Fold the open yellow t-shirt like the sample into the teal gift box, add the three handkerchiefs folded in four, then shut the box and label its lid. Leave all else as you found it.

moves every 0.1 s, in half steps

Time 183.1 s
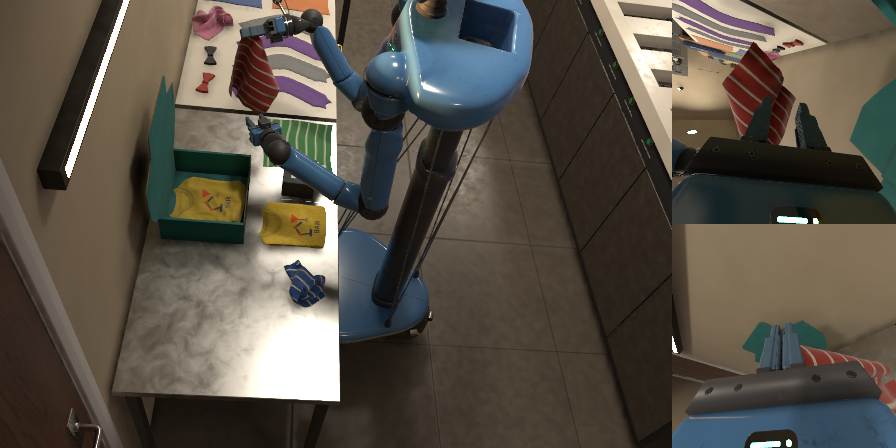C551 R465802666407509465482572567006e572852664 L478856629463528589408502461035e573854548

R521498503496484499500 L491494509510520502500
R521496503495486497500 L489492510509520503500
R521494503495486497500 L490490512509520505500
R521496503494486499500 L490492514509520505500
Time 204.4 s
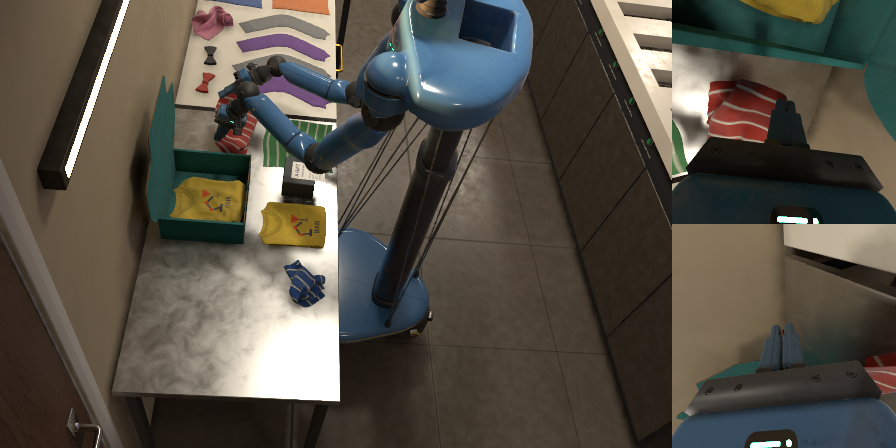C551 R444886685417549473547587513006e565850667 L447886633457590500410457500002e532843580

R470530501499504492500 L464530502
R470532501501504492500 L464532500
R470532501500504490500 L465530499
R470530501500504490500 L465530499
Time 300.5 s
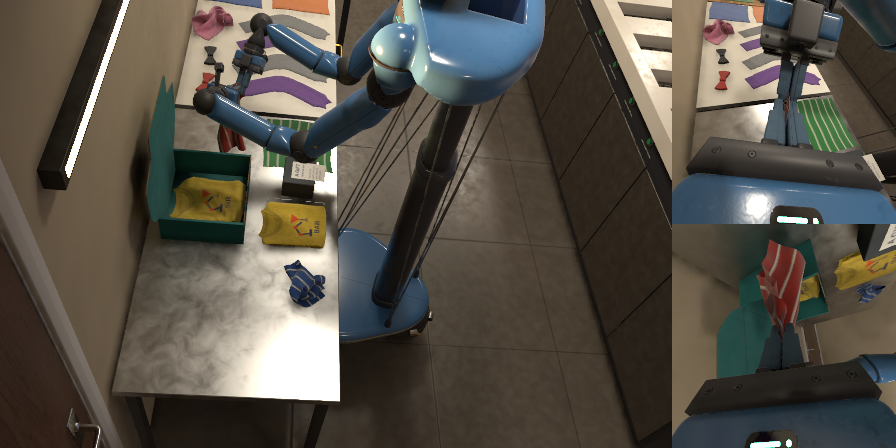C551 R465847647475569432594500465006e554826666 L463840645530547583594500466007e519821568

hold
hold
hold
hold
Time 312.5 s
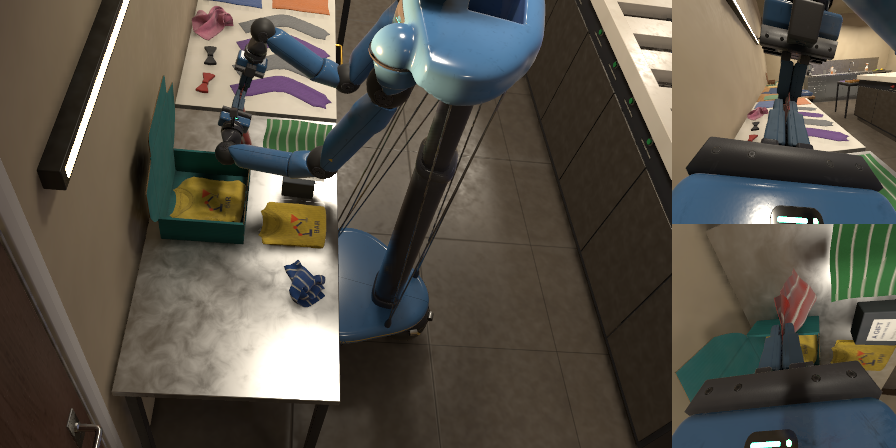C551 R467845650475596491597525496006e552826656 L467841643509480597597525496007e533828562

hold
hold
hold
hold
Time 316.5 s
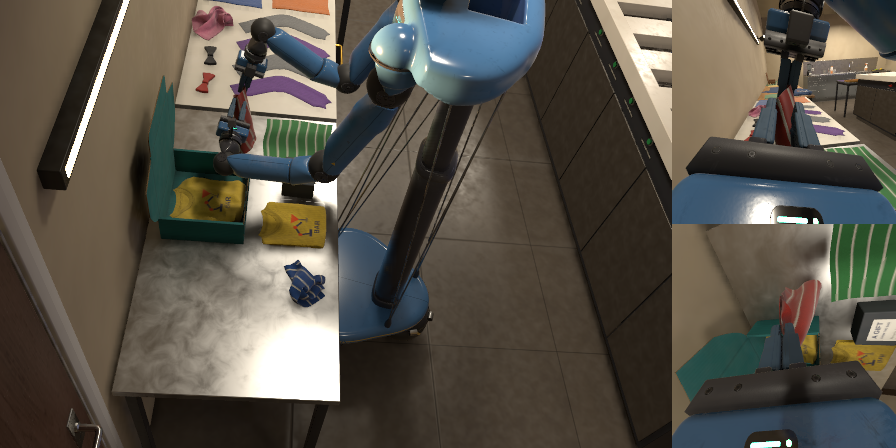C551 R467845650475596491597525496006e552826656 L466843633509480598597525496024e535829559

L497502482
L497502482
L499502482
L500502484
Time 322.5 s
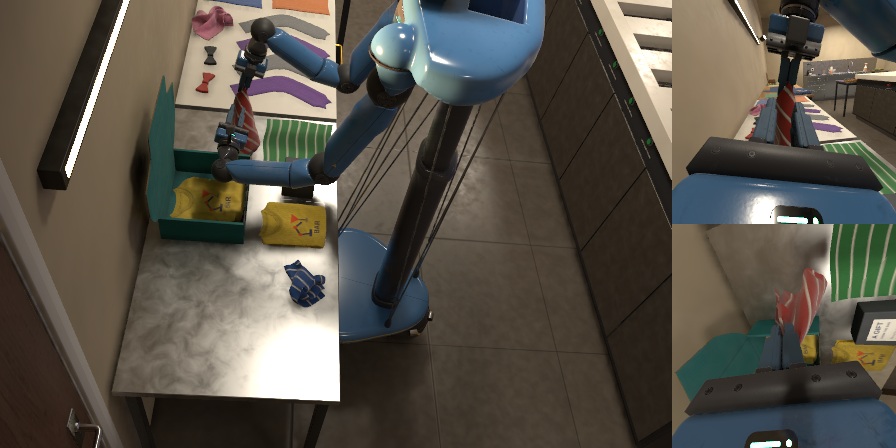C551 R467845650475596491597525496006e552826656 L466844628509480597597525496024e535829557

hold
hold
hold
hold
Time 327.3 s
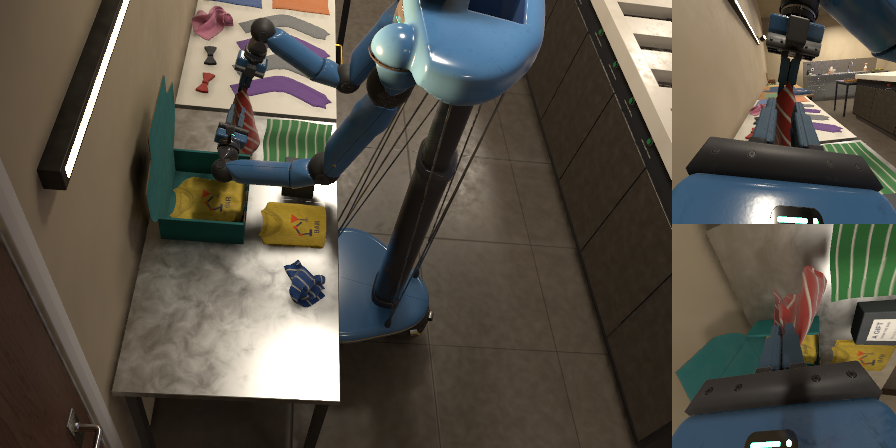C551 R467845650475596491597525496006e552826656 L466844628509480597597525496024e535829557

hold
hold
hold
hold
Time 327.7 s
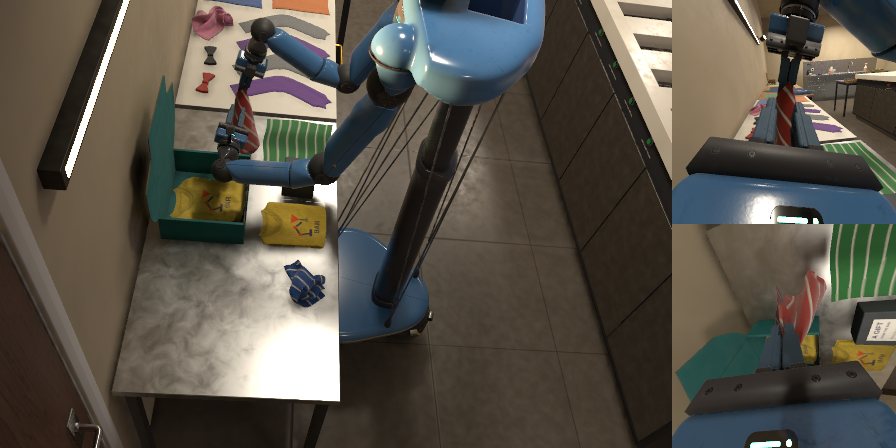C551 R467845650475596491597525496006e552826656 L466844628509480597597525496024e535829557

hold
hold
hold
hold
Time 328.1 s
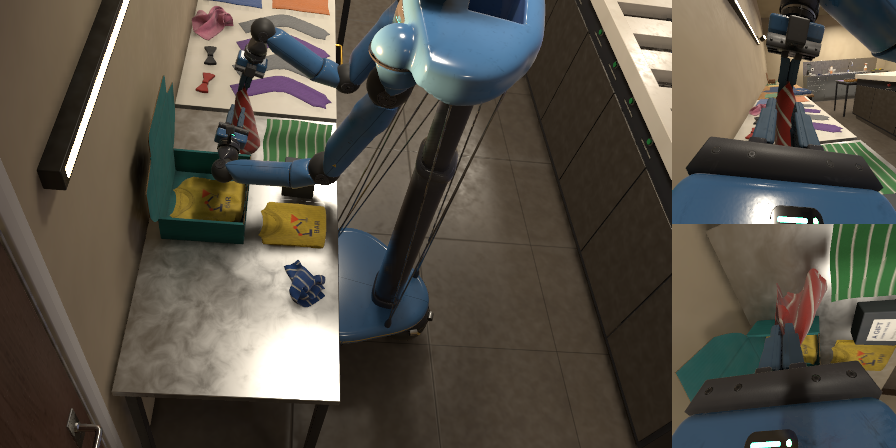C551 R467845650475596491597525496006e552826656 L466844628509480597597525496024e535829557

hold
hold
hold
hold
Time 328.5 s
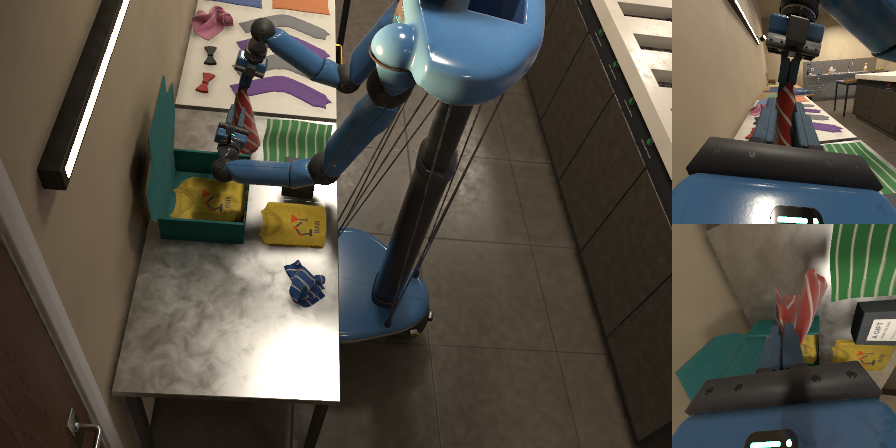C551 R467845650475596491597525496006e552826656 L466844628509480597597525496024e535829557

hold
hold
hold
hold
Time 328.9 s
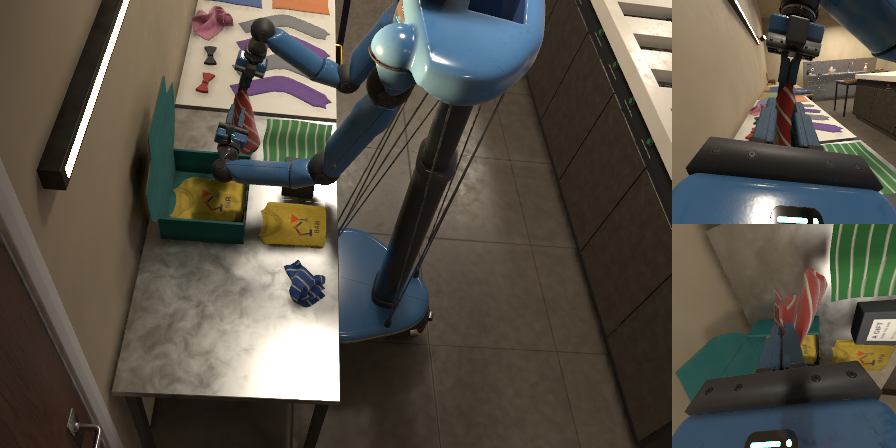C551 R467845650475596491597525496006e552826656 L466844628509480597597525496024e535829557

hold
hold
hold
hold
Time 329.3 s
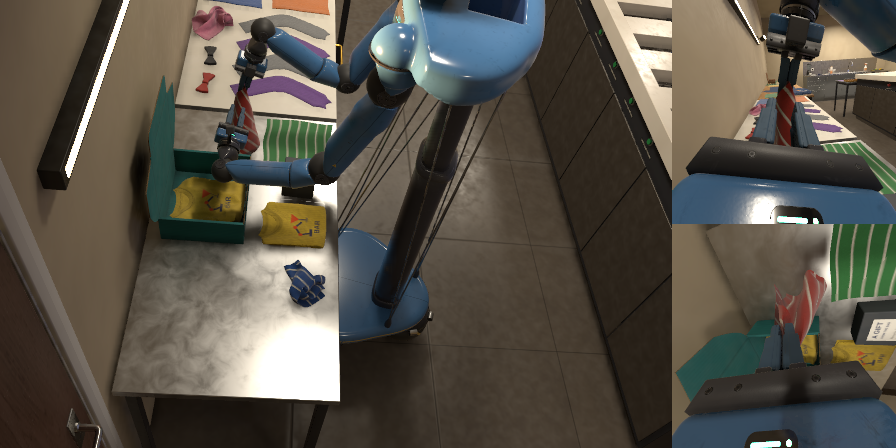C551 R467845650475596491597525496006e552826656 L466844628509480597597525496024e535829557

hold
hold
hold
hold
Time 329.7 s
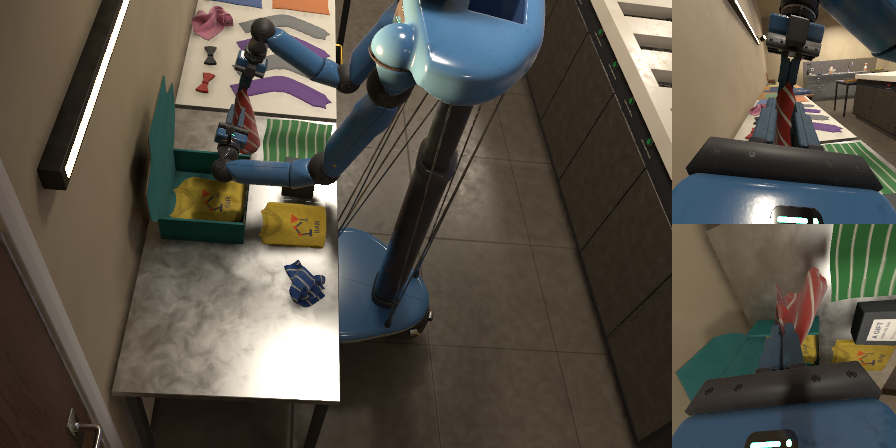C551 R467845650475596491597525496006e552826656 L466844628509480597597525496024e535829557

hold
hold
hold
hold
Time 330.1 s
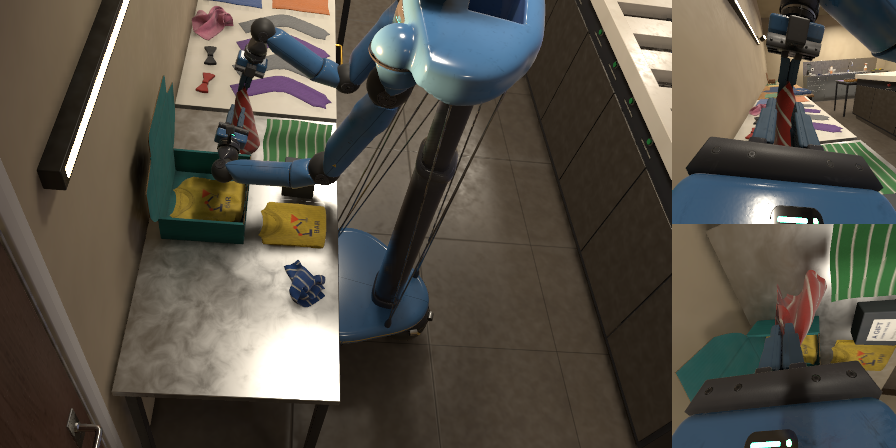C551 R467845650475596491597525496006e552826656 L466844628509480597597525496024e535829557

hold
hold
hold
hold
hold
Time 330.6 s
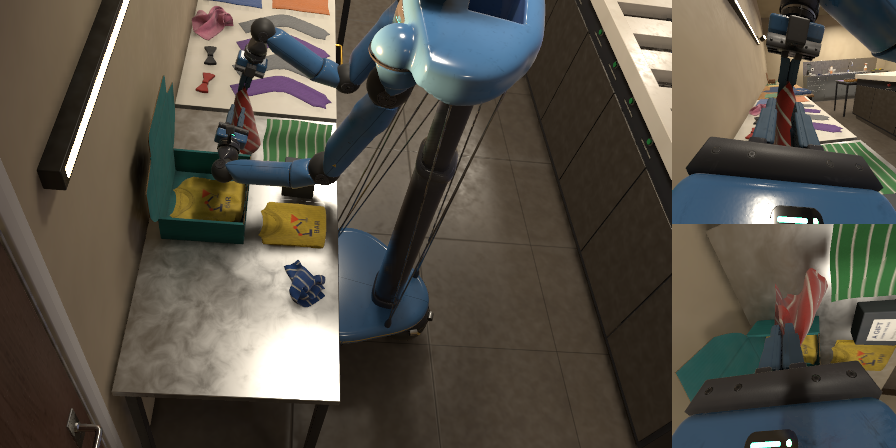C551 R467845650475596491597525496006e552826656 L466844628509480597597525496024e535829557

hold
hold
hold
hold
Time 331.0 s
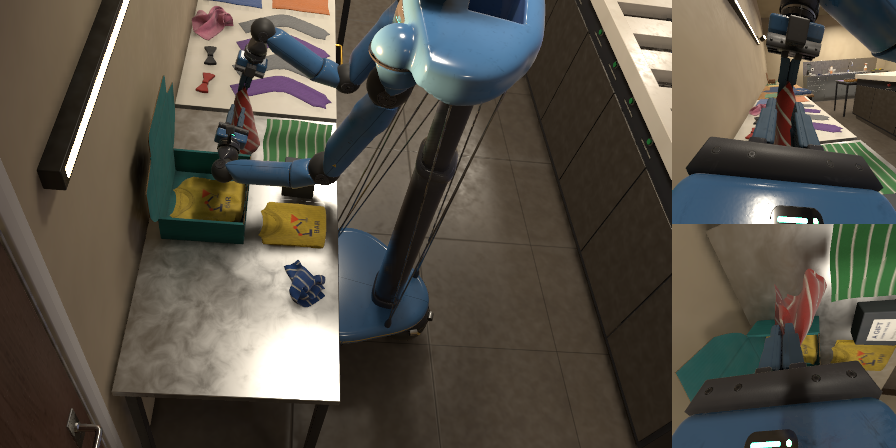C551 R467845650475596491597525496006e552826656 L466844628509480597597525496024e535829557

hold
hold
hold
hold
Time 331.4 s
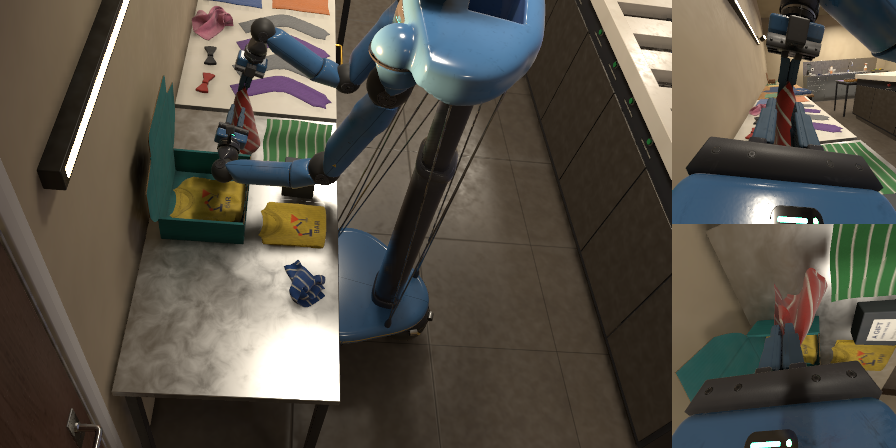C551 R467845650475596491597525496006e552826656 L466844628509480597597525496024e535829557

hold
hold
hold
hold
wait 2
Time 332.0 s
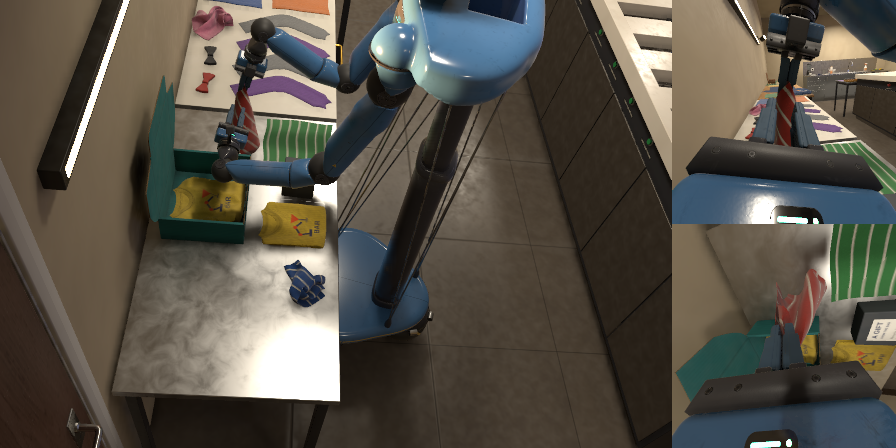C551 R467845650475596491597525496006e552826656 L466844628509480597597525496024e535829557

hold
hold
hold
hold
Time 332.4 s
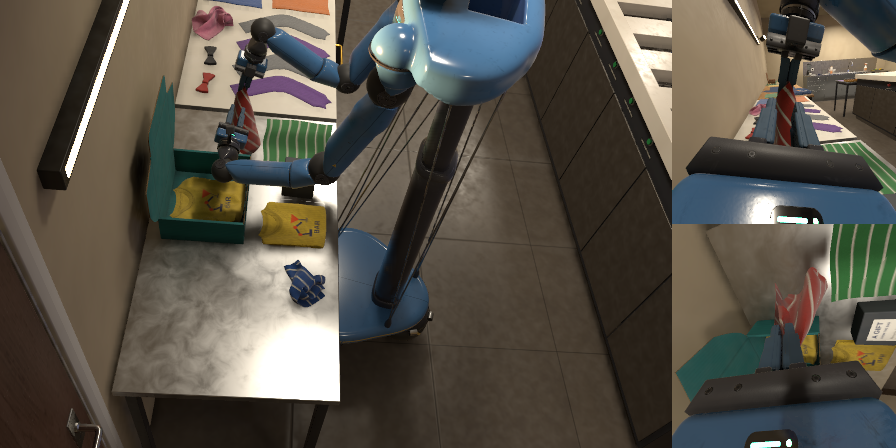C551 R467845650475596491597525496006e552826656 L466844628509480597597525496024e535829557

hold
hold
hold
hold
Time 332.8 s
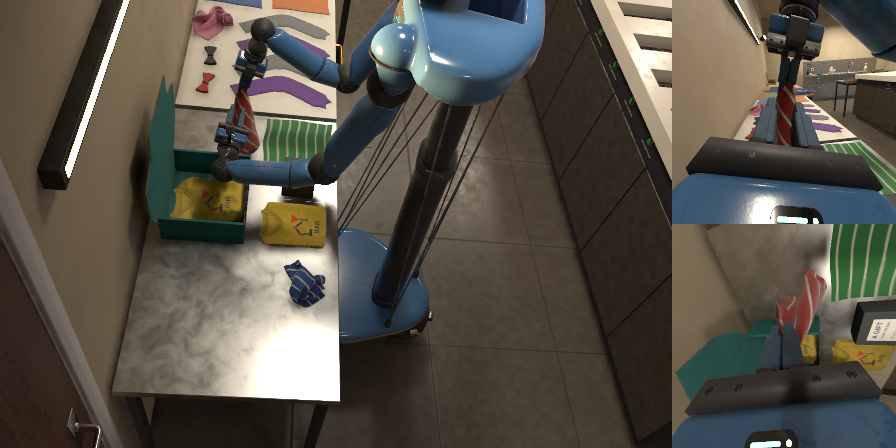C551 R467845650475596491597525496006e552826656 L466844628509480597597525496024e535829557

hold
hold
hold
hold
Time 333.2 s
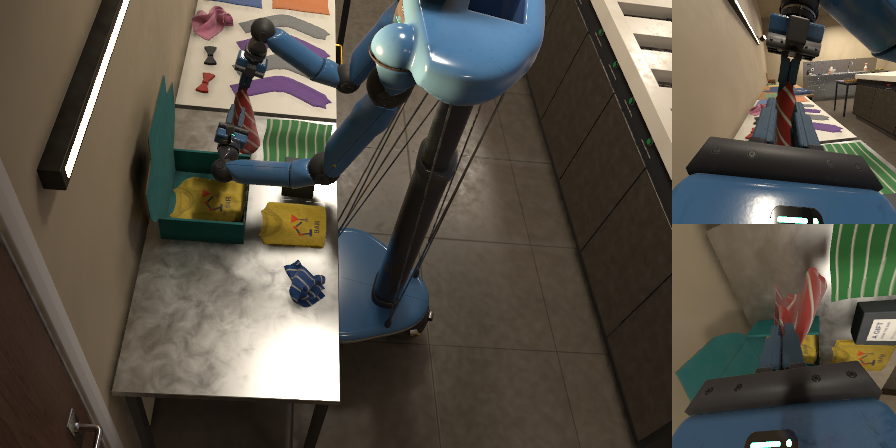C551 R467845650475596491597525496006e552826656 L466844628509480597597525496024e535829557

hold
R499494504506496501500
R495488507515492504500
R491482509523488505500
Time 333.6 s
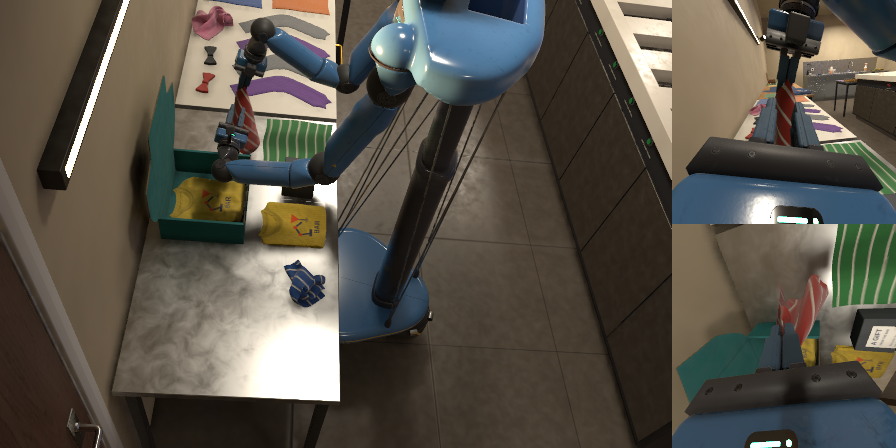C551 R466844651474596497596526502006e552826655 L466844628509480597597525496024e535829557

R490478514527484506500
R488476516531484507500
R488476516531484507500
R490474516531484507500
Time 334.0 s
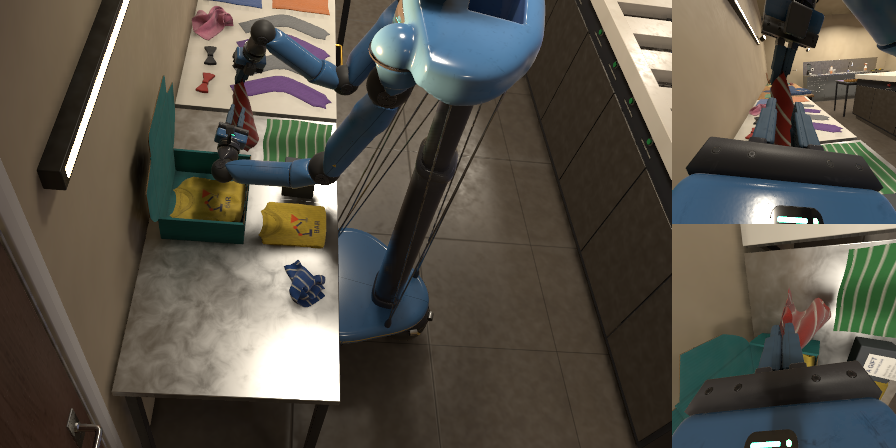C551 R464838654468594515594529521006e550825652 L466844627509480597597525496024e535829557

R490474516531484507500
R490474516531482507500
R491472518531482507500
R491472518531484507500
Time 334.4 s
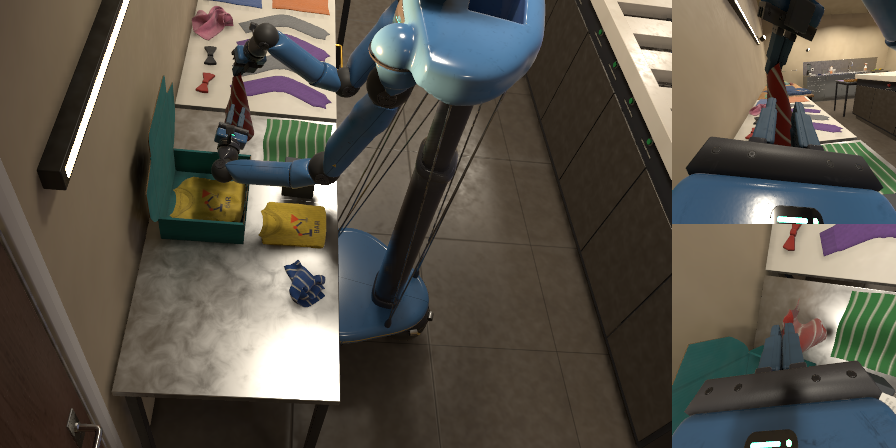C551 R462832658460586532588526539006e551825650 L466844628509480597597525496024e535829557

R491474518531484507500
R490474516531482507500
R490472516530482510500
R492472513530484510500
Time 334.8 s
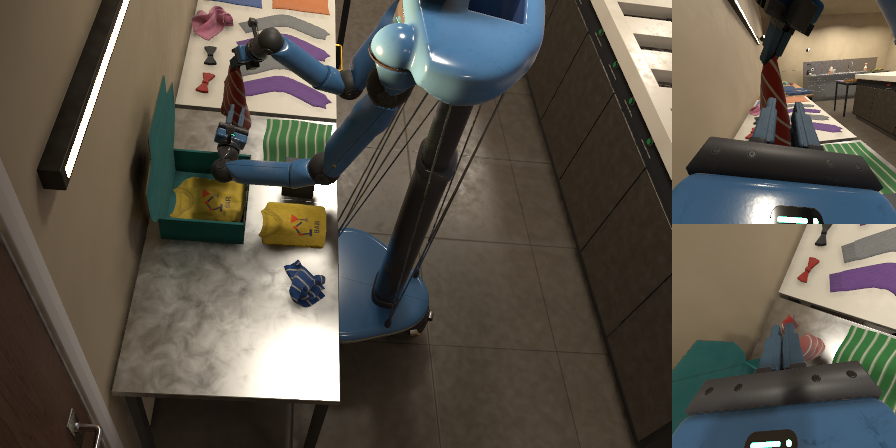C551 R459826661450574545580521556006e554827648 L466844628509480597597525496024e535829557

R492474513531484507500
R490476514531484507500
R490476512531484507500
R489476510531482507500
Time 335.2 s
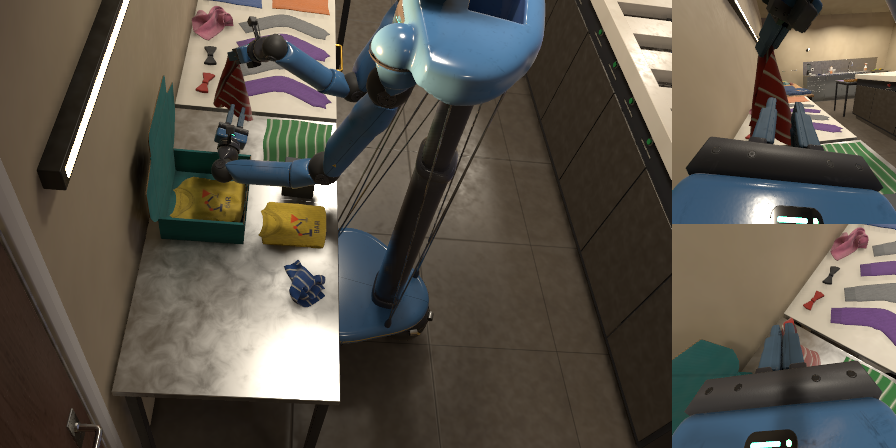C551 R457821664440559554572509569006e558828648 L466844628509480597597525496024e535829557

R491478507530484508500
R493480507523488506500
R497486505517490505500
R498492502510494502500
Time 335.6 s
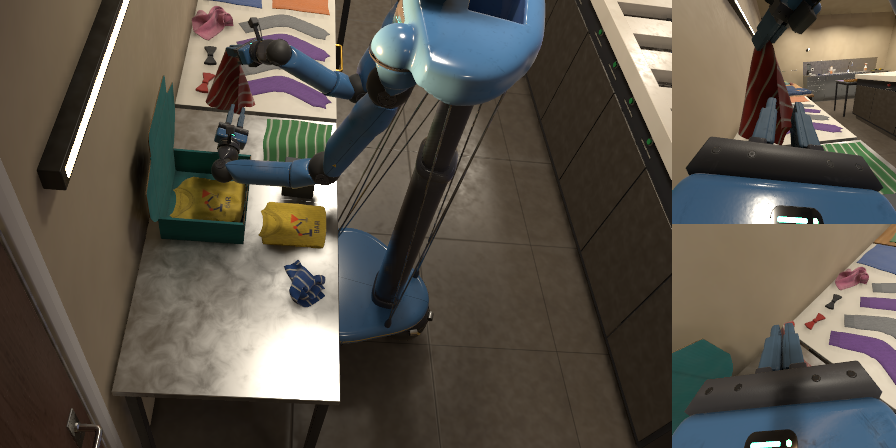C551 R456818665433547557565500576006e562830649 L466844628509480597597525496024e535829557

hold
hold
hold
hold
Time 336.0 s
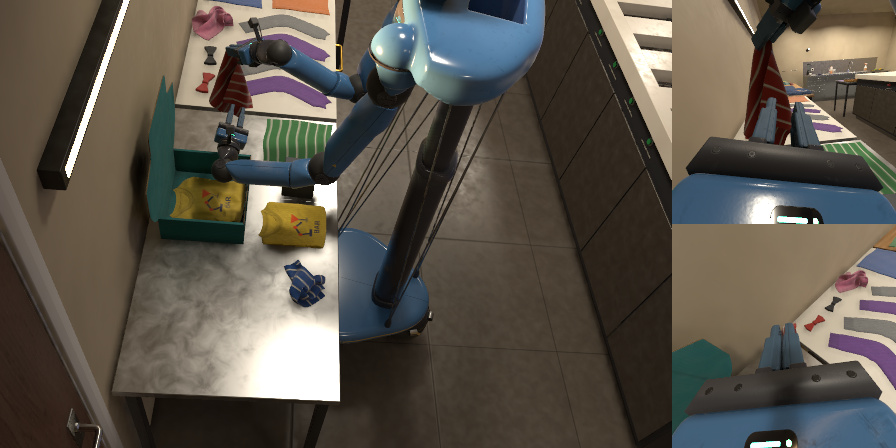C551 R456817665433547557564500576006e562830649 L466844628509480597597525496024e535829557

hold
R500500500
hold
hold
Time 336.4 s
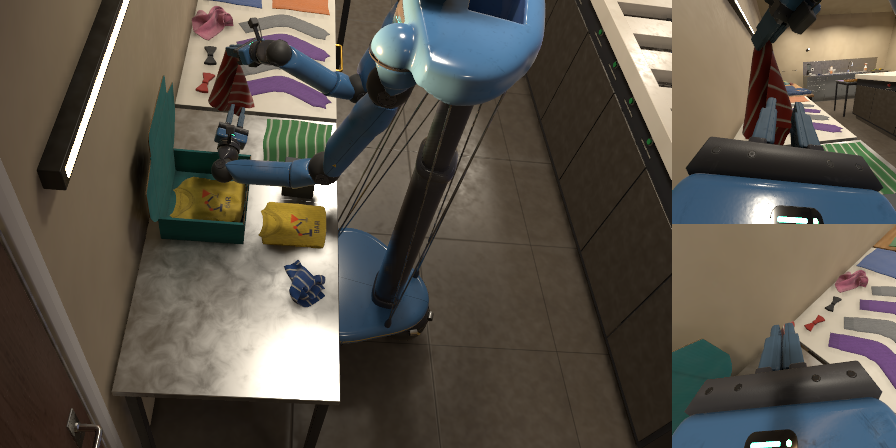C551 R455818665433547557564500576006e562830649 L466844628509480597597525496024e535829557

hold
hold
hold
hold
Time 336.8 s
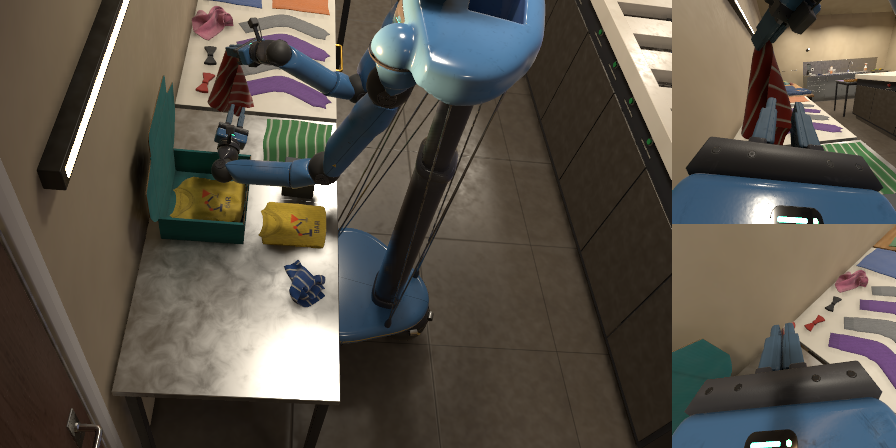C551 R455817665433547557565500576006e562830649 L466844628509480597597525496024e535829557

hold
hold
hold
hold
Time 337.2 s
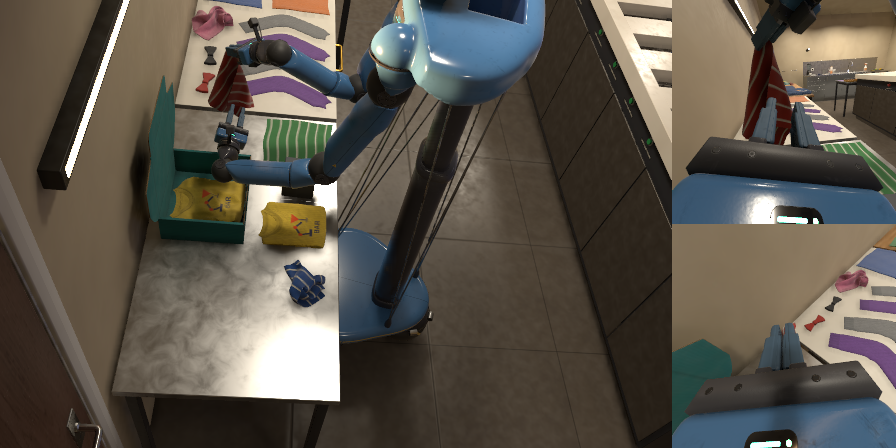C551 R455817665433547557564500576006e562830649 L466844628509480597597525496024e535829557

hold
hold
hold
hold
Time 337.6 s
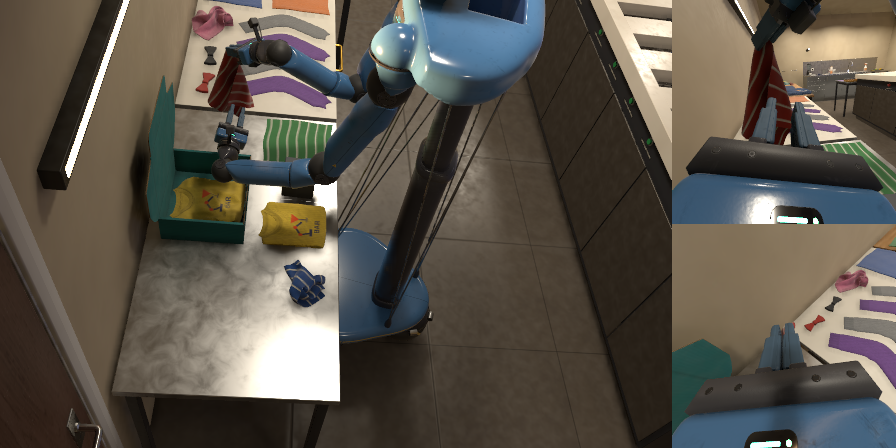C551 R455817665433547557564500576006e562830649 L466844628509480597597525496024e535829557

hold
hold
hold
hold
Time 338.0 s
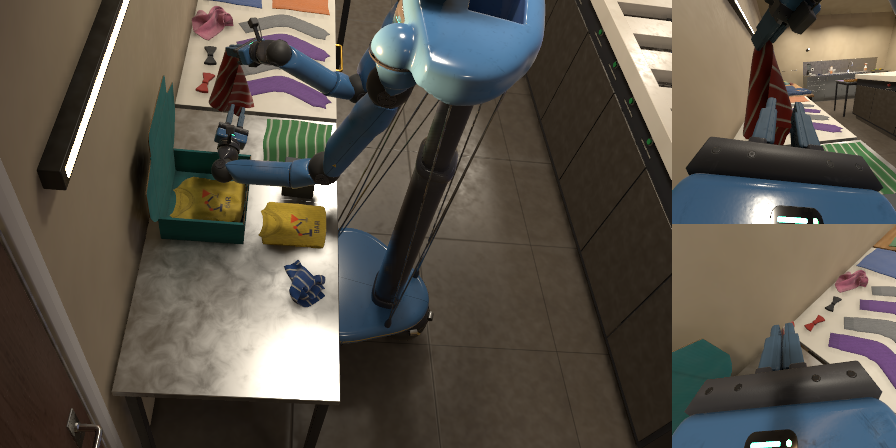C551 R455818665433547557565500576006e562830649 L466844628509480597597525496024e535829557

hold
hold
hold
hold
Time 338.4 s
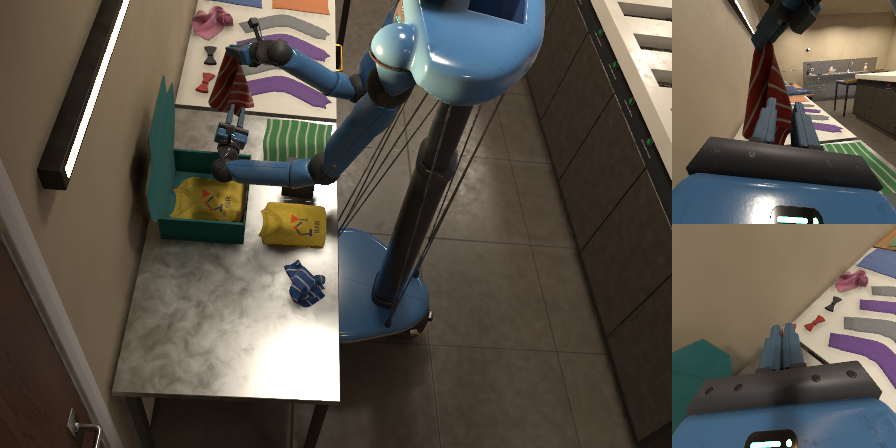C551 R455817665433547557565500576006e562830649 L466844628509480597597525496024e535829557

hold
hold
hold
R502498500500498502500 L500500498499500508500
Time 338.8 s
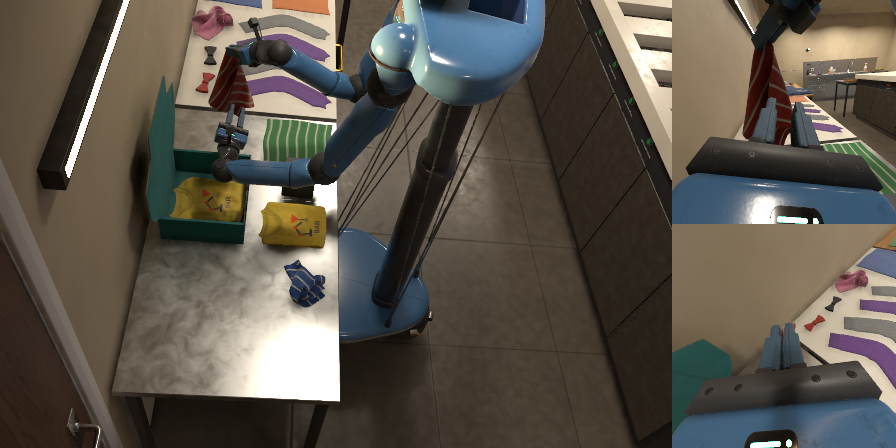C551 R455817665432547557564500577006e562830649 L466844627509480598597526496024e535829557

R504496501500496502500 L499500494499498516500
R507494503500494500500 L499502492500498524500
R509494503500492502500 L500502490499498533500
R509492503500490502500 L498502488500496536500
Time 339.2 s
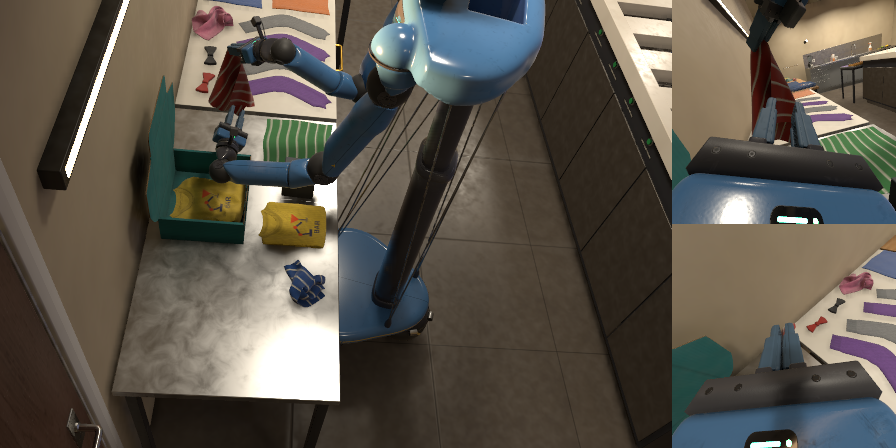C551 R457816666429546553560501580006e565831650 L465844626511483598589545498024e534829556

R507492503502490502500 L498504490500496536500
R507494503502490502500 L499504492500498536500
R507494503502490502500 L499502492500498536500
R506494501500490502500 L497502492500498536500
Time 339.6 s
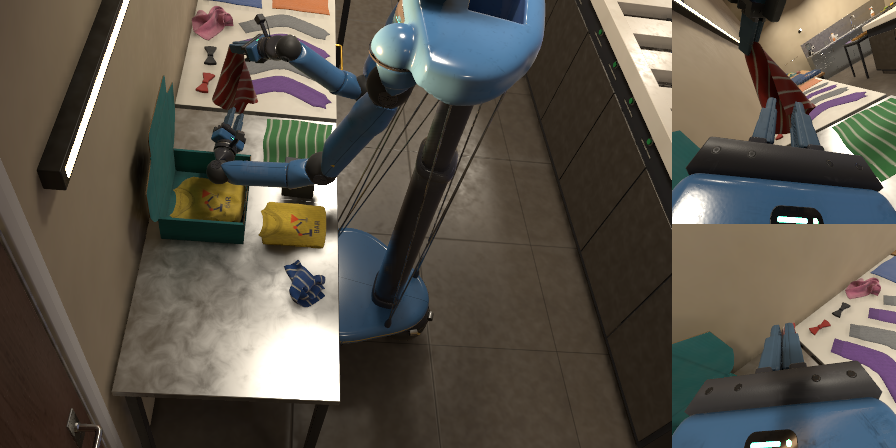C551 R458815666425544548554500584006e568832651 L465845624513487598573568499024e533829556

R506494501500490502500 L497504494500498536500
R504494501500490500500 L497504496499496535500
R504494501500492500500 L497504496499496535500
R504494501502494502500 L498502498500498536500
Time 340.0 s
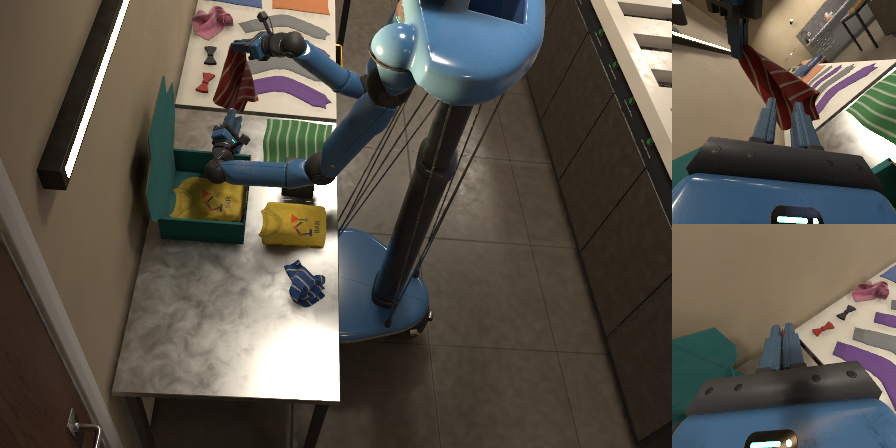C551 R459814667421544543548500588006e571832652 L464846623514491599552586501024e532829555

R504496499502494502500 L496502501502500536500
R504496499 L496504501502502536500
R502496502500496500500 L498504500502502536500
R502496502 L498504502502502536500
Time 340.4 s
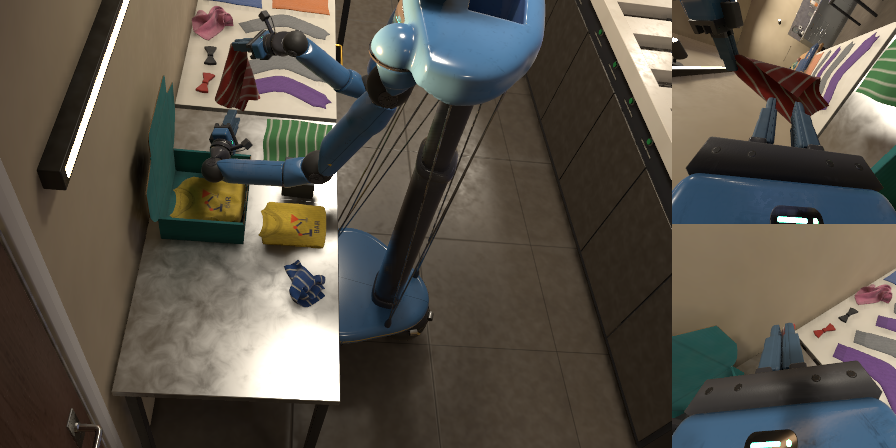C551 R460813667420543541545500589006e572833653 L464847623517494598526597501024e530828556

R504496501500496500500 L496504503502502536500
R504496499 L494504503502502536500
R502496500500498502500 L496504503502502536500
R502496500500496502500 L497504505501502534500
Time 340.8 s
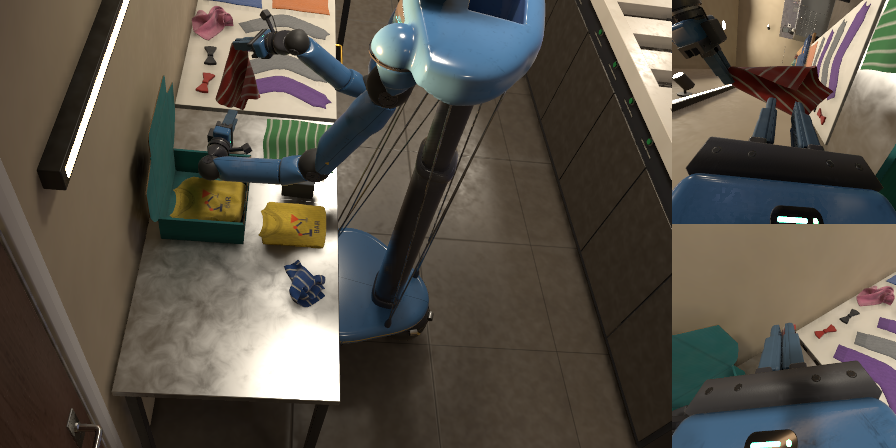C551 R460812667418542539543500590006e573833653 L463848624520498598498600502024e527826556

L495504505501502534500
R502498502500498500500 L494504503502502536500
R502496502500498500500 L496504503502502536500
R504496499500496500500 L497504505502502536500
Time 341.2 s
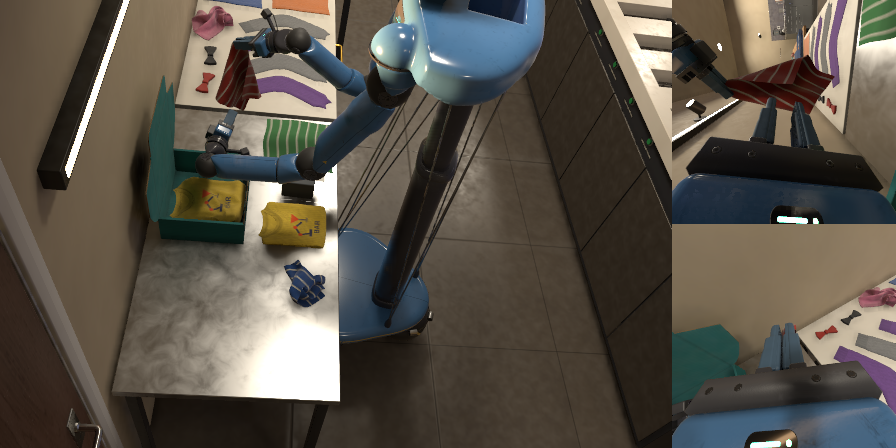C551 R461812667418542537541500591006e574833654 L461849624521503598471596504024e525826557

L495504505502502536500
R502496502500498502500 L495504505502502536500
R502496502500496502500 L495504505502502536500
R502496500 L497504505504506536500
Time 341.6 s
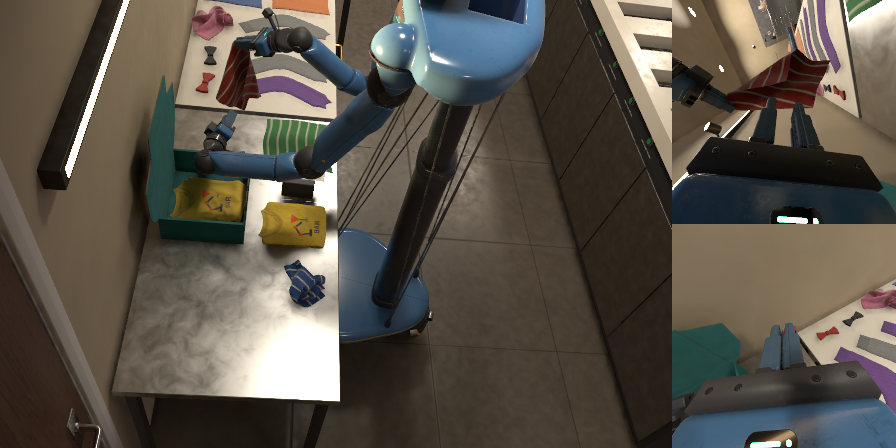C551 R461811667416542535539500592006e575833654 L460850625522507597446584506024e524825557

R502496500500498500500 L497502505503508534500
R502496502500496500500 L497502505503508534500
R502496502 L497504505504508536500
R502496500500498500500 L497504505504510536500
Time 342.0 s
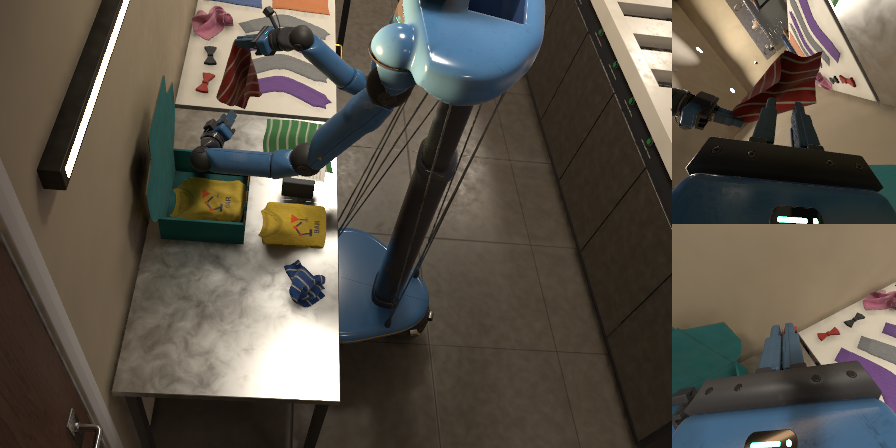C551 R462810667416542534537500593006e575833654 L459851627526511596426566512024e521823558

R504496499500496502500 L497502505503510534500
L497504505503508534500
R502498502500498500500 L495504505504508536500
R502496502500496500500 L495504505506508536500
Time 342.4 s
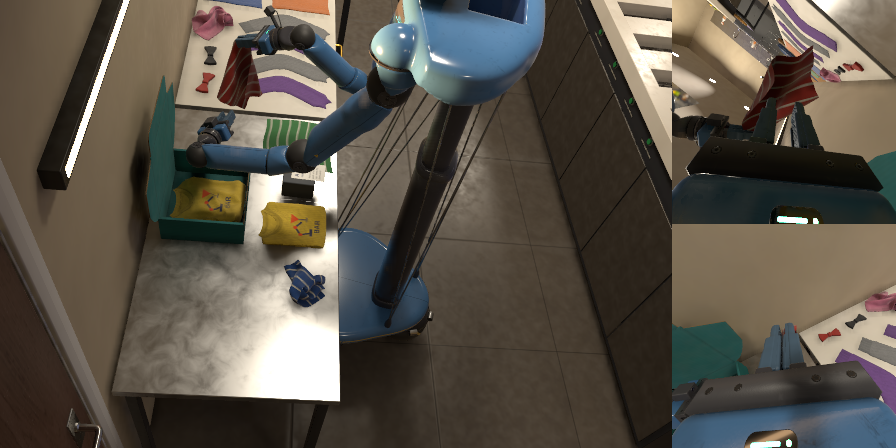C551 R462810667415541532535500594006e576833654 L458852628529515595412544519024e518821559

R502496502 L497504507505508534500
R504496501502498500500 L497504507503508534500
R504496499502498500500 L495504507504508536500
R502498500500496502500 L495504507504510536500
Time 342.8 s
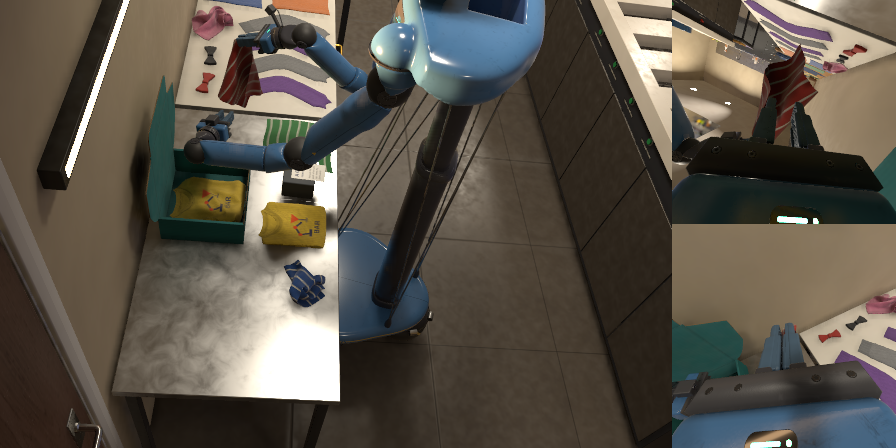C551 R463809668414541530533500594006e577834655 L457853629530520593405518526024e516820560

R502498502 L495504507503510534500
R502496502500498500500 L497502507502506526500
R500496500500498500500 L497502505503504518500
R500498500 L498502500502502510500
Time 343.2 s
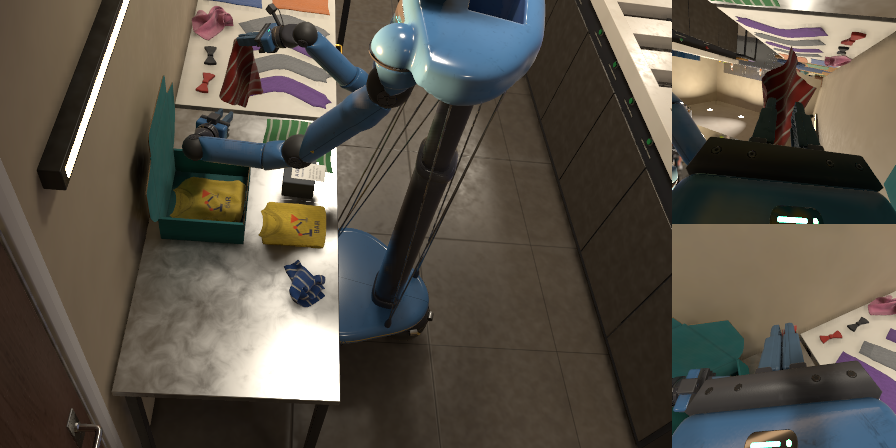C551 R463809668413540529531500595006e577834655 L456854630530524592405500531024e515819561

L500500500
hold
hold
hold
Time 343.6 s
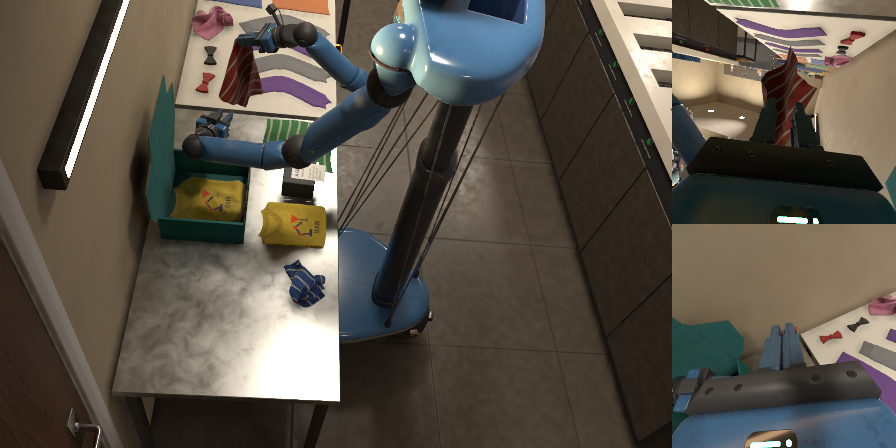C551 R463809668413540529531500595006e577834655 L457854630530524592405500531024e515819561

hold
hold
hold
hold
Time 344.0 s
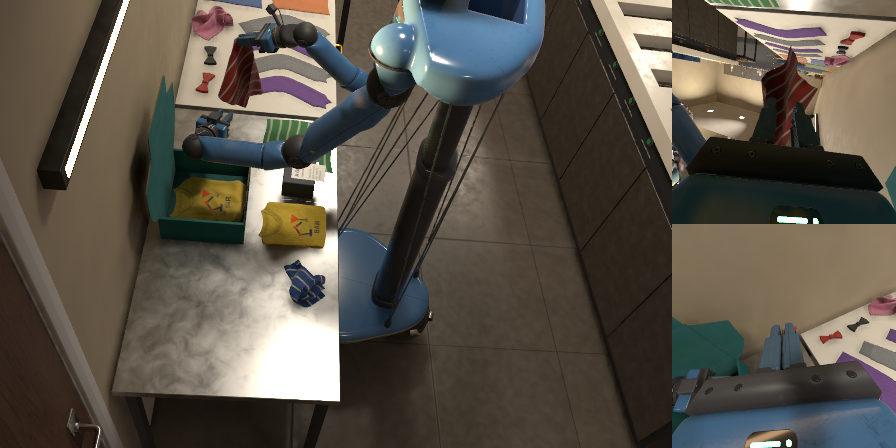C551 R463809668413540529531500595006e577834655 L457854630530524592405500531024e515819561

hold
hold
hold
hold
